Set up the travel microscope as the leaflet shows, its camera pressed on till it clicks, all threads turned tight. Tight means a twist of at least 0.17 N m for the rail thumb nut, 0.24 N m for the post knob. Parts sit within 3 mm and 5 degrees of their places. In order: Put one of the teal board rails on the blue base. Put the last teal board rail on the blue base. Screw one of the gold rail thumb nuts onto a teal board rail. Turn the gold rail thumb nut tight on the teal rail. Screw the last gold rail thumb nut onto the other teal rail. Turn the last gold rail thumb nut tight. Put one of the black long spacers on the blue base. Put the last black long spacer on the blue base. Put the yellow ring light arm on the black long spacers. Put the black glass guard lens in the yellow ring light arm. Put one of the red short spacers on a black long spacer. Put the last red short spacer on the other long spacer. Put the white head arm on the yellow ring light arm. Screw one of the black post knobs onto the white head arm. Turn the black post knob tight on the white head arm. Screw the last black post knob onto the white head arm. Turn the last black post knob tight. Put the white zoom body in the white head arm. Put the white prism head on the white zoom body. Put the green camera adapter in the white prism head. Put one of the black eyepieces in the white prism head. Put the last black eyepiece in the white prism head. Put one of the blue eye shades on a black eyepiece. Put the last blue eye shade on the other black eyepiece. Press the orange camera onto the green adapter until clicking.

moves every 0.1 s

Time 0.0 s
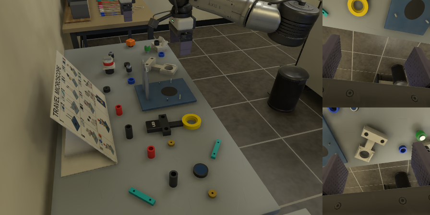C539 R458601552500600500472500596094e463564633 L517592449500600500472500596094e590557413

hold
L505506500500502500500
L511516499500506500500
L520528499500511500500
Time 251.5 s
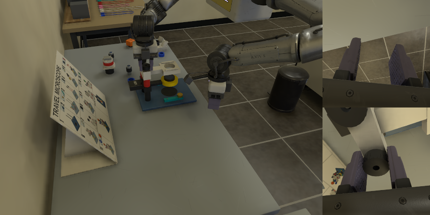C539 R485627472500600500599500512032e492596552 L549635423500600500519500598043e615554390

hold
hold
hold
hold
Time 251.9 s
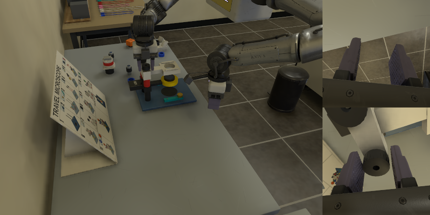C539 R485627472500600500599500512041e492596552 L549635423500600500519500598043e615554390

R500500500500496500500
R500500500500478500500
R500500500500458500500
R499500500500447500500
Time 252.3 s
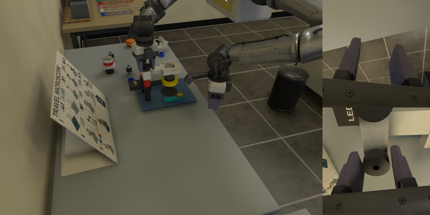C539 R485627472500600500591500541041e490594552 L549635423500600500519500598043e615554390

R499500500500444500500
R500500500500444500500
R500500500500445500500e491485502
R500499500500445500500
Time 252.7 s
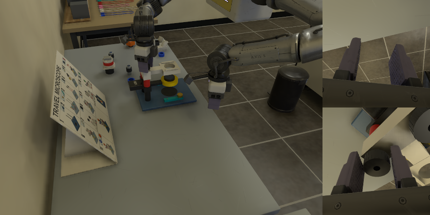C539 R485627472499600500524500597041e487589553 L549635423500600500519500598043e615554390

R500499500500445500500
R500500500500445499500
R500500500500444500500
R500500500500444500500e494487500
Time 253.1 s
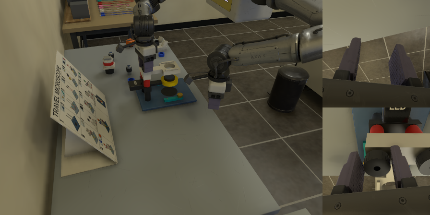C539 R485627472500600500446500584041e484584554 L549635423500600500519500598043e615554390

R500500500501445500500
R500500500501445500500
R500500500500445500500
R500500500500445500500
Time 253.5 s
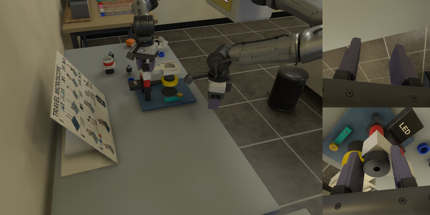C539 R485627472500600500402500520041e482579554 L549635423500600500519500598043e615554390

R500499500500445499500e496487500
R500500500500444499500
R500500500500444500500
R500500500500445500500
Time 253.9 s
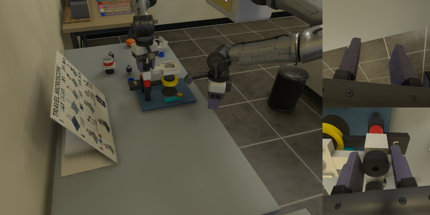C539 R485627472500600500417500444041e481575553 L549635423500600500519500598043e615554390

R500500500500445500500
R500500500500445500500
R500499500500444500500e498491499
R500500500500444500500
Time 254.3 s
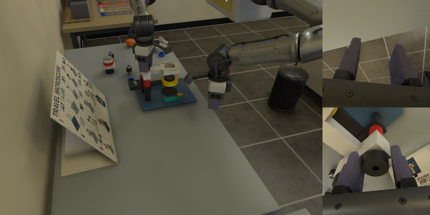C539 R485627472500600500483500401041e481572553 L549635423500600500519500598043e615554390

R500500500500445500500
R500500500500445500500
R500500500500445500500e499493498
R500500500500444500500
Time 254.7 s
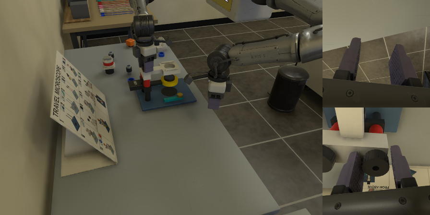C539 R485627472500600500559500419041e480570553 L549635423500600500519500598043e615554390

R500499500500448500500
R500500500500467500500
R500500500500487500500
hold
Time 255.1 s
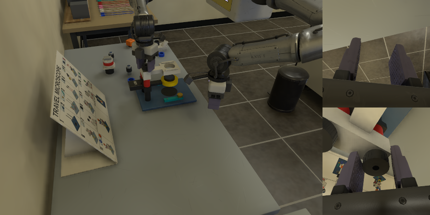C539 R485627472500600500586500449041e480569553 L549635423500600500519500598043e615554390

hold
R500500500500501500487
hold
hold
hold
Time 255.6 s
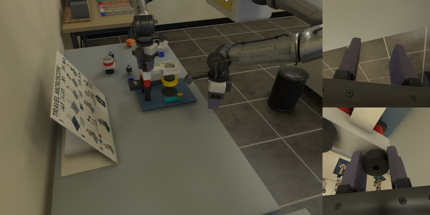C539 R485627472500600500586500448031e480569553 L549635423500600500519500598043e615554390

R500500500500504500500
R500500500500523500500
R500500500500544500500e500502500
R500500500500555500500
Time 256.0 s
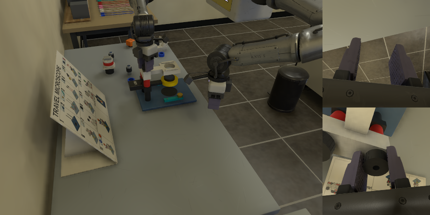C539 R485627472500600500565500424031e480569553 L549635423500600500519500598043e615554390

R500500500500557500500
R500500500500557500500
R500500499500557500500e501503501
R500500499500557500500
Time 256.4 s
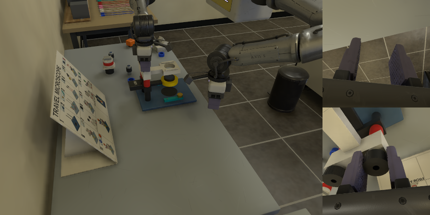C539 R485627472500600500499500400031e480572553 L549635423500600500519500598043e615554390

R500500499500558500500
R500500499500558500500
R500500499500557501500
R500500499500557501500
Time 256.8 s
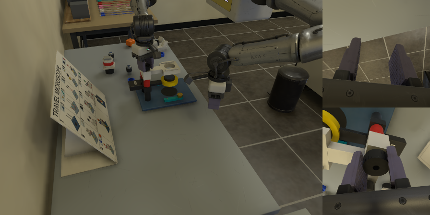C539 R485627472500600500419500442031e481575554 L549635423500600500519500598043e615554390

R500500499500557500500e502507500
R500500499499558500500
R500500499500558500500
R500500499500558500500
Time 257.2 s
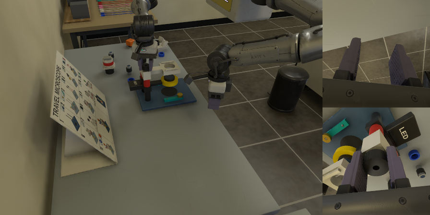C539 R485627472500600501402500521031e482579554 L549635423500600500519500598043e615554390

R500500499500557500500e504509500
R500500499500557501500
R499500499500557501500
R499500499500558500500
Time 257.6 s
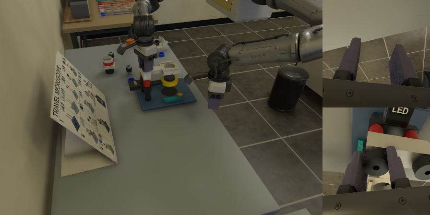C539 R485627472500600501449500586031e484583554 L549635423500600500519500598043e615554390

R499500499500558500500e504509500
R499500499500557501500
R499500499500557501500
R499500499500557501500
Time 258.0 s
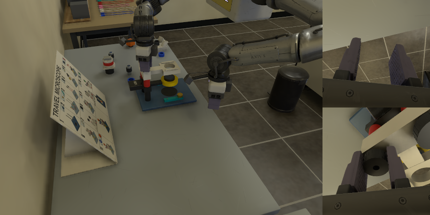C539 R485627472500600501529499596031e486588553 L549635423500600500519500598043e615554390

R499500499500557500500
R499500500500557500500e508513499
R499500500500556501500
R500500500500547501500
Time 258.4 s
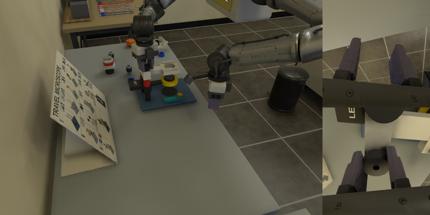C539 R485627472500600500590500544031e490593552 L549635423500600500519500598043e615554390

R500500499500537501500e513516496
R500500498499531501500e533534487
R500500499499526500500e545540481
R500501500500515500500
